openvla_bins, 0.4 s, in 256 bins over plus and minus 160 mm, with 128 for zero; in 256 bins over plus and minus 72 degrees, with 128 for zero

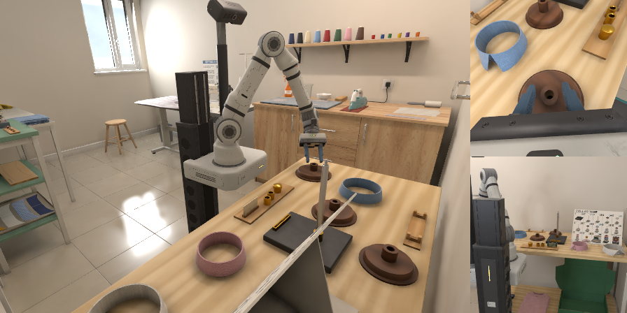R 347 14 1122, -3 91 -40, -100 0 7, 47. Base. Camera 500, -3 -93 -36

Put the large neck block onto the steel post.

128 147 135 128 128 128 108 128 128 128
